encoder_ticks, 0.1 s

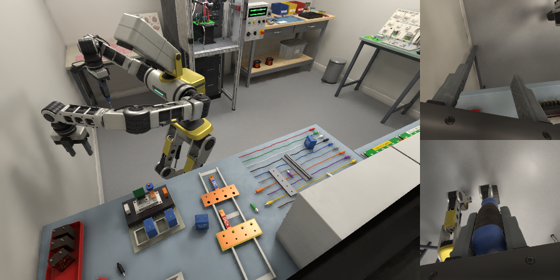R joints 132 51 -92 120 -51 103 -109, 298 -181 298, 0 0 -100, 3 -100 0, 29. L joints 105 4 -99 58 -73 92 -77, 526 5 179, 0 0 -100, -77 64 0, 60. Torso joints 392. Base. Camera 542 795 807, -51 -52 -69, -72 70 0
3549,2630,1002,3408,1463,3219,802,29,3246,2094,926,2705,1217,3092,1174,60,392,0,0,2048

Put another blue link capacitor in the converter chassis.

3550,2629,1003,3408,1464,3220,803,0,3247,2097,926,2709,1217,3092,1176,60,392,2,0,2056
